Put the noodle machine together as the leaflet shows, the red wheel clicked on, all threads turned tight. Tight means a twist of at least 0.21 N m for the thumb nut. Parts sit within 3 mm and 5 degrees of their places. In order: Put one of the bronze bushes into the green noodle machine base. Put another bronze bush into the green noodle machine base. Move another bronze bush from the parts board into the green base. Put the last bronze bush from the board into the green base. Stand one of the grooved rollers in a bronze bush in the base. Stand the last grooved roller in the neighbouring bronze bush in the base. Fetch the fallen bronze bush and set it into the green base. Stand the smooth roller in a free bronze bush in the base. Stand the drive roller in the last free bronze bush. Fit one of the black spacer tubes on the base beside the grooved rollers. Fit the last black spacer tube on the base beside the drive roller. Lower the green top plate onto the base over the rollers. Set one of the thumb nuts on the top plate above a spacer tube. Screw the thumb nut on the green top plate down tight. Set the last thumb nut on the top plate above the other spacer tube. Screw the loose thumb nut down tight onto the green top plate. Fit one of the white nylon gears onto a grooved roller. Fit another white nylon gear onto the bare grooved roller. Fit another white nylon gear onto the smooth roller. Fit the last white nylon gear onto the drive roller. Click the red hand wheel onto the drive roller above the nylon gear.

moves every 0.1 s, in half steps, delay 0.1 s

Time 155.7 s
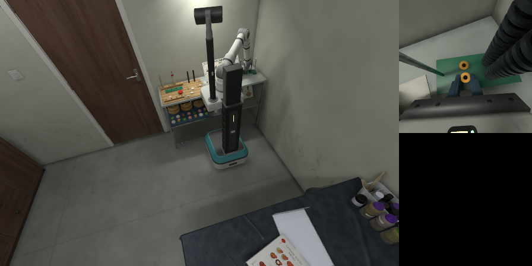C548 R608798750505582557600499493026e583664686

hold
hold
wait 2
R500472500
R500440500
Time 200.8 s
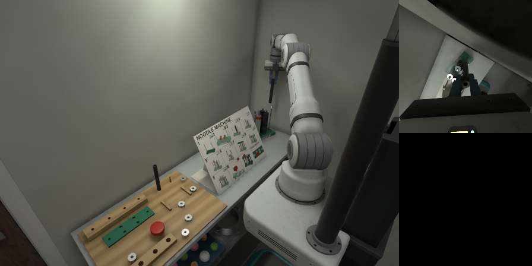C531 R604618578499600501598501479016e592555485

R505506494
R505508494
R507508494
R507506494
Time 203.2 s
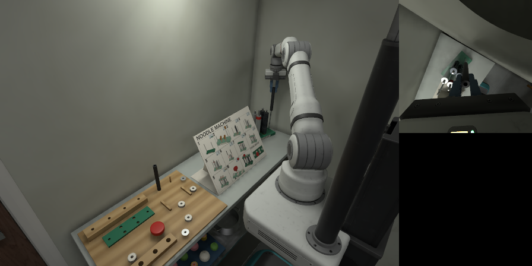C531 R606632576499600501598501479017e593555485

R497578501
R498584499
R498582499
R498578499
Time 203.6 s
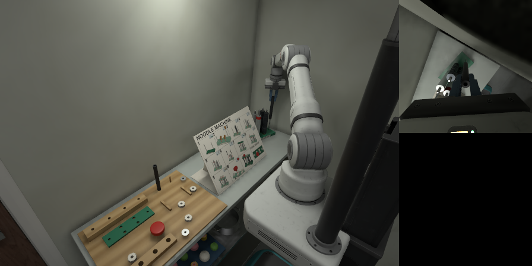C531 R606651576499600501598501479016e594560488

R497568501
R497556501
R499540502
R499528502
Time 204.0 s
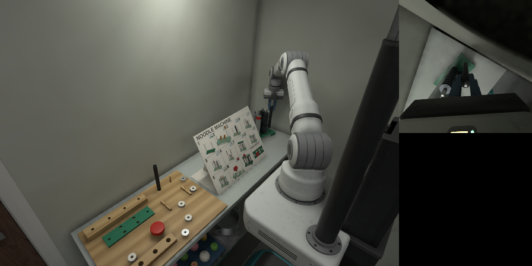C531 R606662576499600501598501479016e594566491

R497518501
R497512501
hold
hold
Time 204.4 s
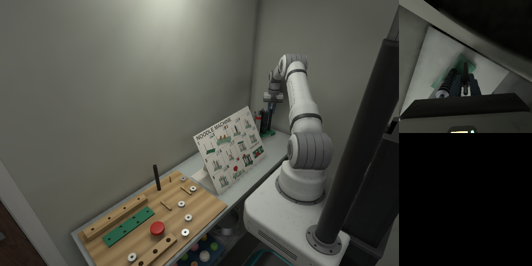C531 R606666576499600501598501478016e594567492

R500500500500500500500
hold
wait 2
R500500500500500500510
hold
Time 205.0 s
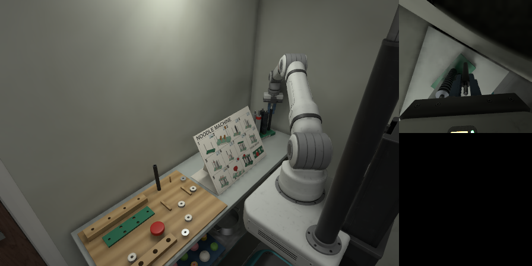C531 R606666576499600501598501478018e594567492

hold
hold
R500498500
R499480502501500503500
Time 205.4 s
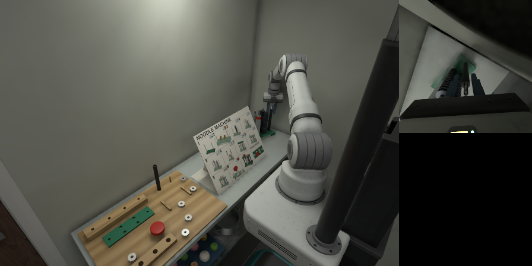C531 R606666576499600501598501478026e594567492

R499452502
R497420497
R491398491500498500500
R470400475500496500500
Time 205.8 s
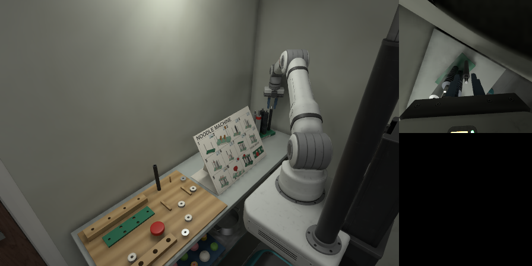C531 R605651576498600502598502479026e594560488

R443414457500494500500
R418432439498492499500
R407442429498490499503
R402450425497488501500
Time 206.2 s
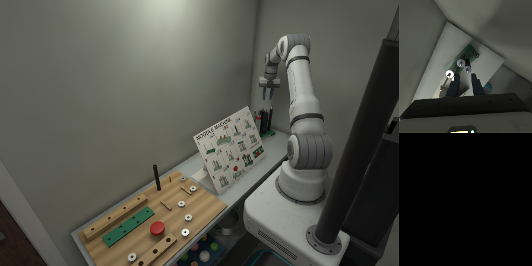C531 R590636564499600501599502485026e585542476

R399452423499488502500
R397460422500488500500
R396470420500488500500
R394484419497488501500
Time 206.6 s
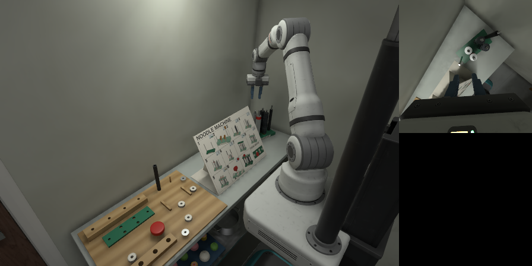C531 R568627548499600502600502493029e576529462

R392492418497488501500
R391498420499488502500
R391500420500488500500
R392500418500488500500
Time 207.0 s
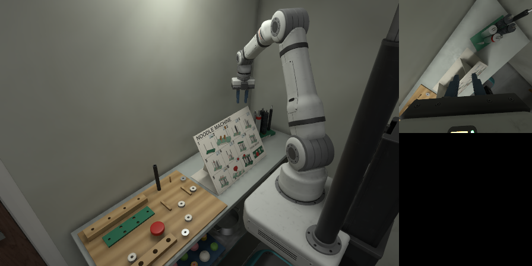C531 R545626531498600501600502502029e568522451

R392500418499488502500
R391502420499488502500
R393502421497488501500
R393504421498488499500
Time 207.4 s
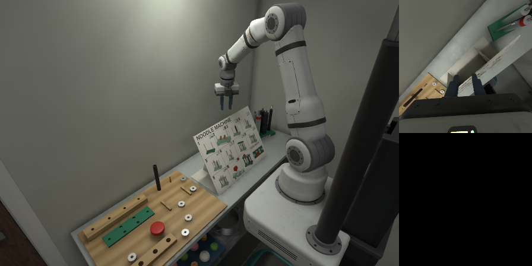C531 R522626514498600501599501511029e560519442

R391506420500488500500
R391512420499488502500
R393520421499488502500
R397532422499490502500
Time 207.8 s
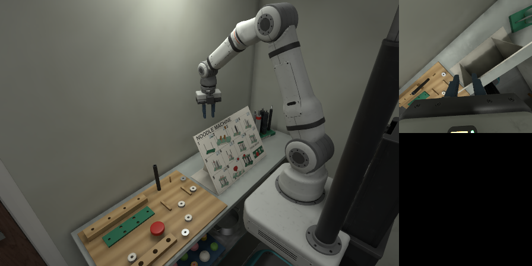C531 R500629497499600501598501520029e551519436

R396540424499490502500
R398546425500488500500
R398548425500488500500
R398548425499490502500
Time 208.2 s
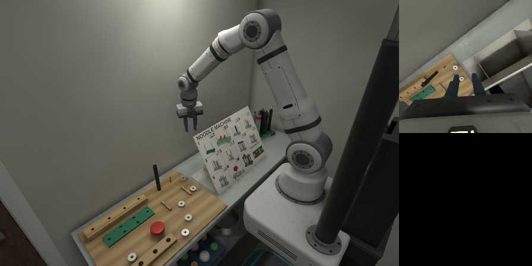C531 R478638480499600501596500527029e538524434

R398548425499490502500
R400548426499488502500
R400548426500488500500
R406544431500490500500
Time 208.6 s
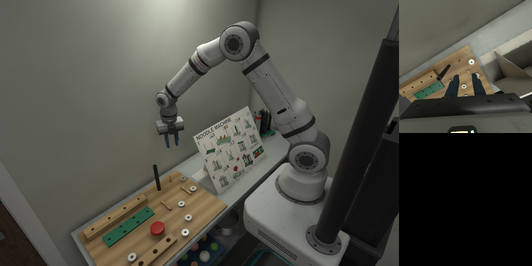C531 R457648464499600501594500535029e523532430

R414540439499490502500
R436536453499492502500
R459530470
R480518486
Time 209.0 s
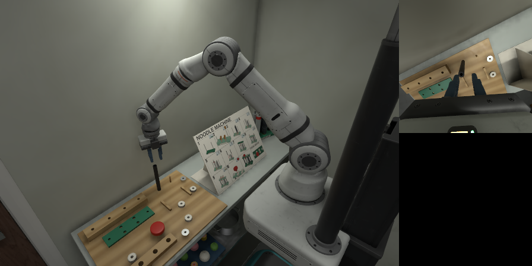C531 R442657454499600500592500540029e512540427

R494506495
hold
R500500500
hold
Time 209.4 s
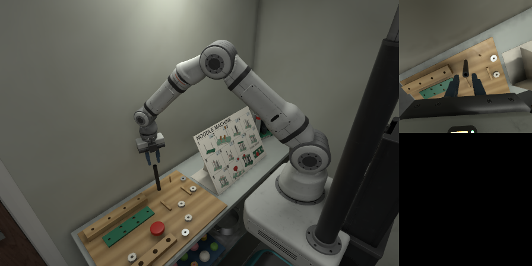C531 R442657453499600500592501540029e512541427

R502516501
R502534501
R500544500
R500544500
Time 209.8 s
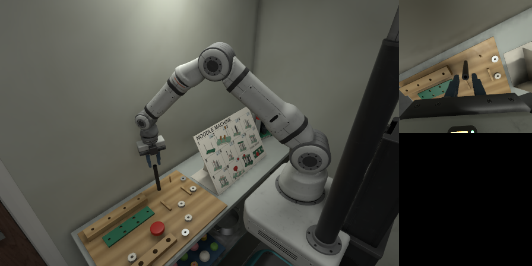C531 R442663453499600500592501540029e509544428

R500534500
R500520500
R500508500
hold
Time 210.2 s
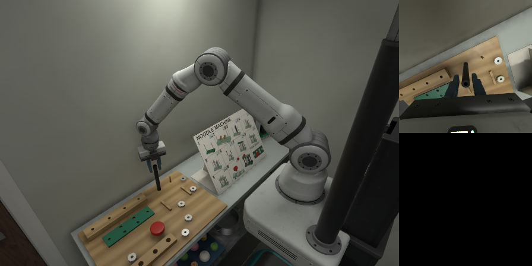C531 R442668453499600500592501540029e507546429

hold
R500500500500498500470
hold
hold
hold
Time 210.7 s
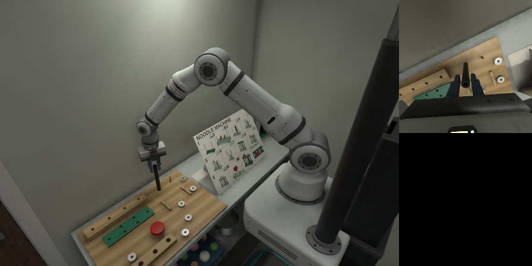C531 R442668453499600500591501541017e507546429

R500498500
hold
R500492500
R500476500
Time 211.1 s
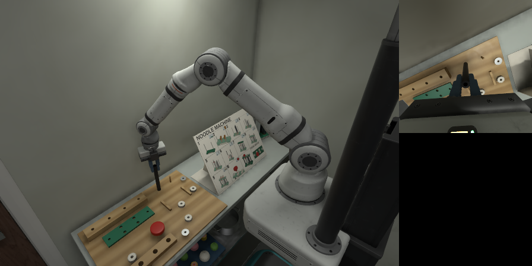C531 R442668454499600500591501541016e508546429

R500462500
R501456498
R501456498
R500456500
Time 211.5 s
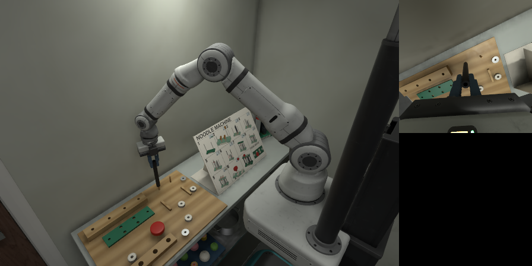C531 R442658453499600501591501541016e511542427

R500462500
R502478501
hold
R500500500
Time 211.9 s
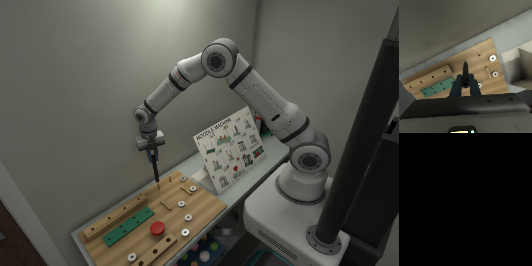C531 R442654453499600500591501541016e513540427

hold
R504494502
R511480509
R527470523
R553466544
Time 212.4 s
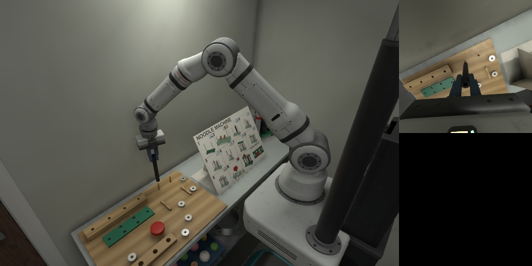C531 R444651456499600500591501541016e516537427

R575468562
R591468574
R598468580
R599466582
